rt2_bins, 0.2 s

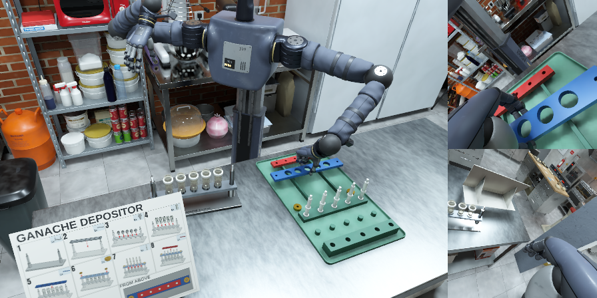R 380 -270 402, 0 0 -100, 100 0 0, 96, tips 15 -12 123, 21 106 124, 4 106 125, -13 107 122, -28 104 102. L 288 393 52, 0 0 -100, 73 69 0, 38, tips 15 -20 124, 24 -73 125, 7 -73 125, -10 -40 58, -21 -41 53. Base. Camera 1364 475 914, -74 -31 -60, -40 92 2

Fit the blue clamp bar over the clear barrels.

0 128 128 128 128 128 128 0 128 128 128 128 128 128 128 128 128 128 128 128 128 128 128 128 128 156 128 128 128 193 128 128 128 128 128 128 128 128 128 128 128 128 128 128 128 128 128 128
